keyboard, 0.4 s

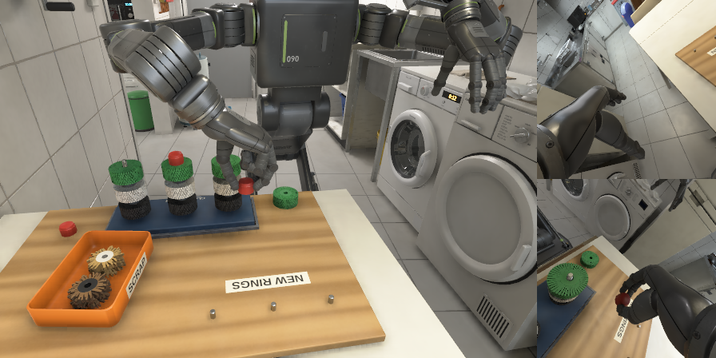R -35 266 458, 0 100 -1, 96 0 28, 20, tips 15 28 124, 24 63 126, 6 62 125, -10 42 56, -22 41 51. L 372 162 614, 0 100 0, -20 0 98, 96, tips 15 12 123, 21 -106 124, 4 -106 125, -13 -107 122, -28 -104 102. Base. Camera 421, 0 49 87, 100 -1 0

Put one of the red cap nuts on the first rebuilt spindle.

R> a27 r39 w55 q38 x15
